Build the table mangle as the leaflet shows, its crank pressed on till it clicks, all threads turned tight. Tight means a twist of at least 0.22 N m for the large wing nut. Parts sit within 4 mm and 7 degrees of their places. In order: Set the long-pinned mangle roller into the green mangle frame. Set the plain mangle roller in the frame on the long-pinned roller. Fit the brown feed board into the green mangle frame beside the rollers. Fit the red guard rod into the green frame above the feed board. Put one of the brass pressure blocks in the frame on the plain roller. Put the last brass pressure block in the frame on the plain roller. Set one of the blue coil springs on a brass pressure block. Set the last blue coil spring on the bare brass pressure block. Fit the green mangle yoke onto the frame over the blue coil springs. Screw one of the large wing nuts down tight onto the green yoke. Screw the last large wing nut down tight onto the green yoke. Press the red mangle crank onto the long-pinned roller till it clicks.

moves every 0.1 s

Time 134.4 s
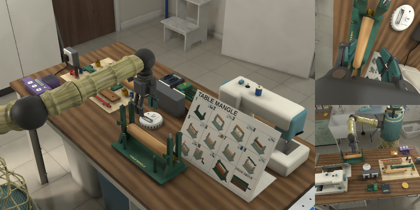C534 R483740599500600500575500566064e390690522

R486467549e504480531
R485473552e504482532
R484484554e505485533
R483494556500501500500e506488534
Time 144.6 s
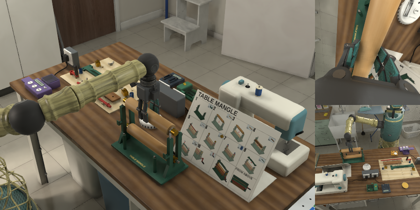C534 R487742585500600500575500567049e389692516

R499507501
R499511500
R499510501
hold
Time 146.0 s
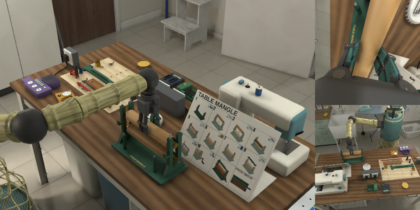C534 R487760585499600500575500567049e391699513

R499511501
R499507501
R499503501
hold
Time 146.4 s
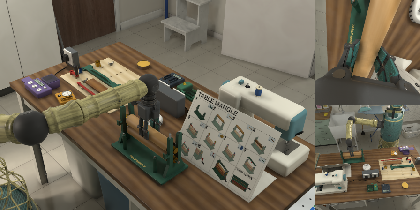C534 R487764585500600500575500567049e391701513

hold
R499499501500500500510
hold
R499499500
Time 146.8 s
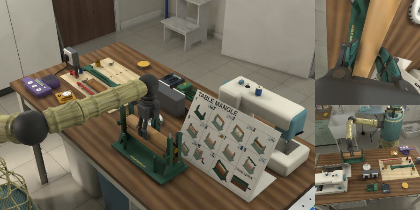C534 R486764585500600501575500567059e391701513

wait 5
R500500500
hold
hold
R499500501
hold
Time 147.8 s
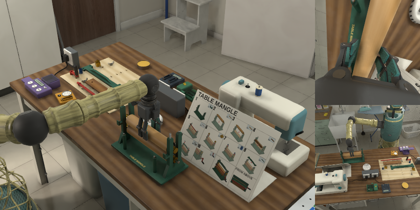C534 R486764585499600500575500567060e391701513

R500498501
R500493500
R499485500
R499474501e498493502
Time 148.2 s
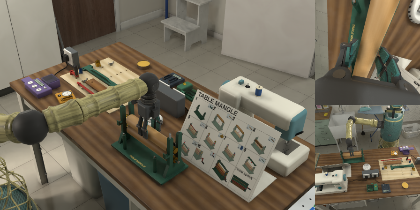C534 R486762585499600500575500567060e391699513

R498463503e497490504
R495455508e496484508
R490450516500500500513e496479512
R484455529e497478515
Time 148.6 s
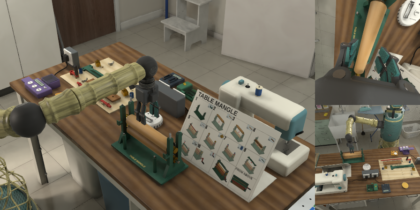C534 R484743589500600501575500567064e389693516

R478465540e498480518
R475475546e499482519
R473482549e500483520
R472489551e501484521
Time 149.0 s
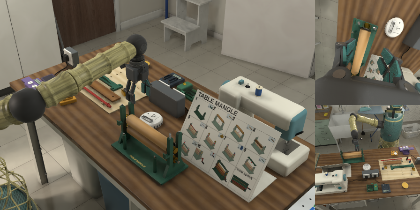C534 R474731608500600500575500567072e388684524

R471496553500501500500e503487522
R471503553e504489523
R471509552e504491524
R472513551e505493525
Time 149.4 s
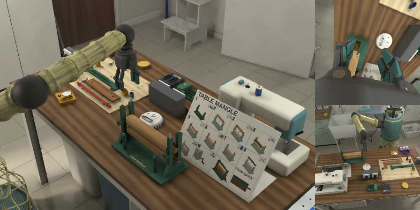C534 R461731631500600500575500566072e390679535

R473516550e506494526
R473518550e507495528
R473520550e507496530
R473522549e507497531
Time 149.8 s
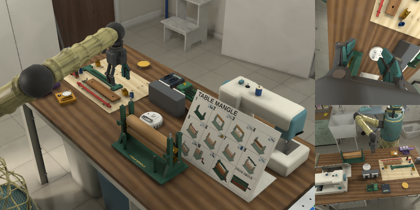C534 R449739654500600500575500566072e393676548

R473523549e507498533
R474522549e507499535
R474523548e506500537
R473523548e505500538
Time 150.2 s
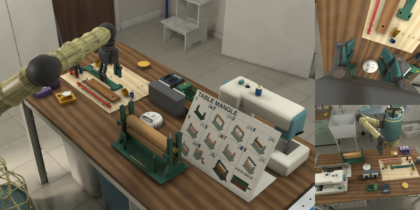C534 R437749675500600500575500566072e395675564

R473523548501501500500e504501540
R474523549e503502542
R474522549e503504544
R474522549e502505545
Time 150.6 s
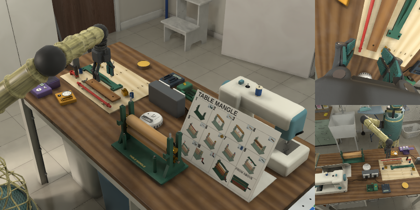C534 R425759697500600500576500565073e397676584

R474523548e500506546
R474523548e498508546
R474522547e497510546
R476520543e496510542
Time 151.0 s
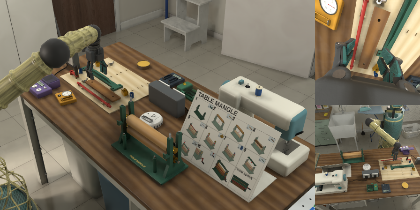C534 R414769719500600500576500565073e396679604

R480517537e496509537
R486512526e497507526
R492507516
R496503507
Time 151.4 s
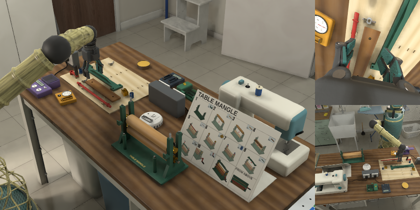C534 R407775731500600500576500565073e394682617

hold
hold
hold
hold
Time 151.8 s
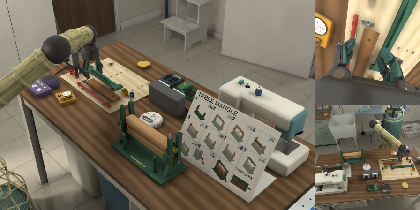C534 R407775731500600501576500565073e394682617

hold
hold
R500500499
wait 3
R504504495
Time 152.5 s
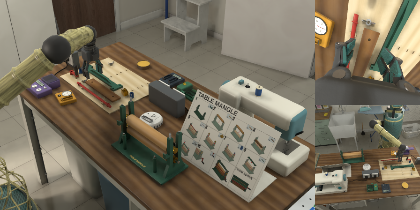C534 R407775731500600501576500565073e394682617

R509509489
R516516481e510508486
R521521477e513511482
R519524479e511511486
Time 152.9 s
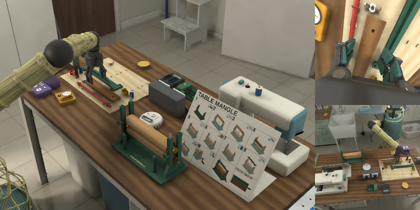C534 R414782724500600501576500565073e398685611

R511524486e508510492
R505521494e506509499
R502516499e504507502
R500509500
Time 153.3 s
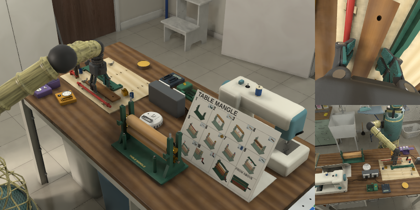C534 R417791720500600501576500565073e401689609

hold
hold
R499499500500500500460
R500500500500500500460
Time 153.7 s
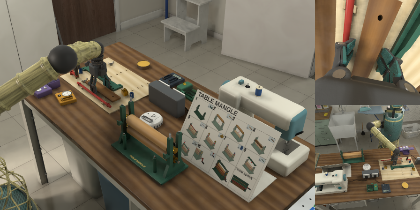C534 R417792720500600501576500565069e401689609

R500500500500500500460
R500500500500500500460
R499500500500500500490
R500500500500500500490
R500500500500500500490
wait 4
